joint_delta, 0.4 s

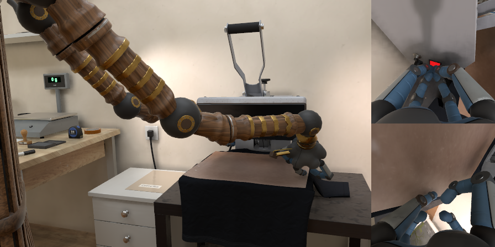R joints -7 38 18 52 25 -67 -33, 922 -121 828, 43 48 -76, 82 15 56, 12, tips 0 3 177, 34 0 132, 0 34 133, -34 0 132. L joints 3 37 33 55 27 -64 66, 936 375 851, 68 -36 -64, 7 -84 54, 1, tips 0 9 177, 10 -1 179, 0 -11 179, -10 -1 179. Torso joints 447. Camera 38 -1014 1222, 41 90 -16, 91 -42 -4

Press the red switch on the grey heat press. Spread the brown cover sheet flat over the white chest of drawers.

R500501500497499501500507t500492504i500500500m500501501r501500500 L504496501501504498494505t500504501i502501500m502499500r498500500
